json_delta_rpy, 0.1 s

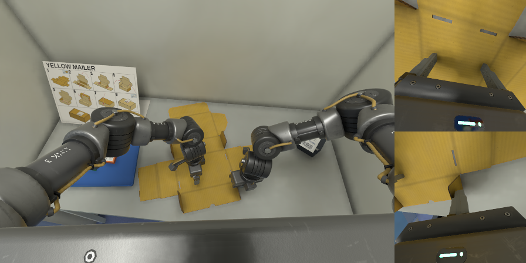R 332 -179 65, -1 6 -100, 19 -98 -6, 0. L 418 3 15, 0 0 -100, 98 19 0, 104. Base. Camera 114 -2 826, 53 -2 -85, -3 -100 0

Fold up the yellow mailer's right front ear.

{"right": {"position": {"x": -1.2, "y": 5.6, "z": -8.7}, "rotation": {"roll": 0.5, "pitch": 0.2, "yaw": 0.2}}}
